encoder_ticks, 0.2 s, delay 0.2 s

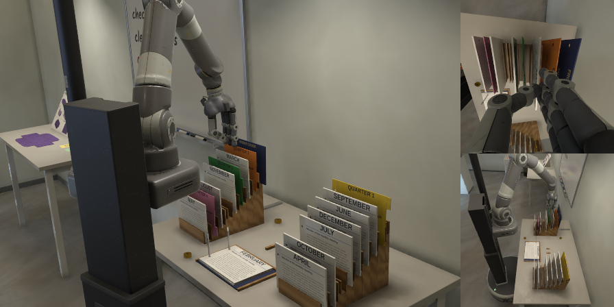R joints -27 21 -5 113 -19 44 31, 559 177 337, 18 -5 -98, 95 -25 18, 0, tips 0 -5 172, 30 12 189, 0 14 190, -30 11 189. Torso joints 921. Base. Camera -889 -1152 861, 71 64 -28, 66 -75 -6
1737,2292,1990,3328,1829,2552,2406,0,0,-5,172,30,12,189,0,14,190,-30,11,189,921,0,0,2048

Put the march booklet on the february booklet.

1661,2335,1962,3309,1783,2482,2537,0,0,-4,172,30,11,188,0,12,189,-30,11,189,921,0,0,2048
